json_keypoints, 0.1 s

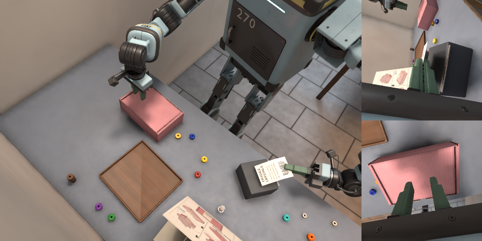R 534 -102 175, -4 0 -100, 17 -98 -1, 30. L 261 435 134, 57 -80 -18, -18 9 -98, 0. Base. Camera 818 424 976, -37 -37 -86, -79 60 8
{"right": {"points": [539.3, -101.9, 295.1, 529.7, -77.3, 175.3, 538.4, -126.6, 175.0]}, "left": {"points": [192.6, 531.3, 155.4, 259.1, 435.9, 124.1, 262.7, 434.1, 144.0]}, "base": [0.0, 0.0, 0.000]}

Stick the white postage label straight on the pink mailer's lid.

{"right": {"points": [539.3, -102.1, 295.0, 529.6, -77.4, 175.4, 538.3, -126.6, 174.9]}, "left": {"points": [194.5, 509.8, 161.0, 264.4, 416.2, 132.0, 267.9, 414.8, 151.6]}}
